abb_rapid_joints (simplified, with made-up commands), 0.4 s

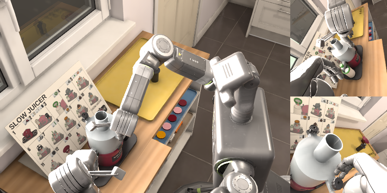R joints 127 -3 -104 85 107 -114 154, 435 9 1020, 0 0 -100, 25 -97 0, 35, tips 15 21 124, 24 72 125, 6 71 125, -10 40 64, -21 40 58. L joints 102 49 -48 81 114 -107 -31, 462 262 1152, 0 -1 -100, -20 98 -1, 32, tips 15 -23 124, 24 -70 125, 6 -70 125, -10 -40 66, -22 -39 59. Torso joints 220. Base. Camera 261 667 1957, 8 -67 -74, -99 -13 0
T_ROB_R: MoveAbsJ [127.3,-2.6,-103.6,84.7,107.1,-113.5,154.3], v10, fine, tool0;
T_ROB_R: g_MoveTo 35.2;
T_ROB_R: Set_thumb [15.4,21.4,124.0];
T_ROB_R: Set_index [23.7,71.7,125.1];
T_ROB_R: Set_middle [6.2,71.3,125.2];
T_ROB_R: Set_ring [-9.7,40.2,64.3];
T_ROB_R: Set_little [-21.2,39.7,58.3];
T_ROB_L: MoveAbsJ [102.2,49.1,-48.1,81.4,113.8,-106.7,-31.4], v10, fine, tool0;
T_ROB_L: g_MoveTo 31.6;
T_ROB_L: Set_thumb [15.0,-23.4,124.1];
T_ROB_L: Set_index [23.9,-69.9,125.2];
T_ROB_L: Set_middle [6.4,-70.0,124.9];
T_ROB_L: Set_ring [-10.0,-40.2,66.0];
T_ROB_L: Set_little [-21.7,-39.4,59.5];
Set_torso [220.3];
Set_base [0.0,0.0,0.0];

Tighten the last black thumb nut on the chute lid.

T_ROB_R: MoveAbsJ [132.0,0.1,-106.1,93.3,102.8,-104.2,141.0], v100, fine, tool0;
T_ROB_R: g_MoveTo 34.7;
T_ROB_R: Set_thumb [15.4,21.4,123.9];
T_ROB_R: Set_index [23.6,72.2,125.1];
T_ROB_R: Set_middle [6.1,71.9,125.2];
T_ROB_R: Set_ring [-9.7,40.2,65.8];
T_ROB_R: Set_little [-21.2,38.7,59.5];
T_ROB_L: MoveAbsJ [102.0,49.1,-48.1,81.5,113.7,-106.7,-31.5], v10, fine, tool0;
T_ROB_L: g_MoveTo 32.0;
T_ROB_L: Set_thumb [14.8,-23.5,124.1];
T_ROB_L: Set_ring [-10.1,-40.2,66.2];
T_ROB_L: Set_little [-21.0,-39.4,58.8];
Set_base [-0.2,0.0,0.0];
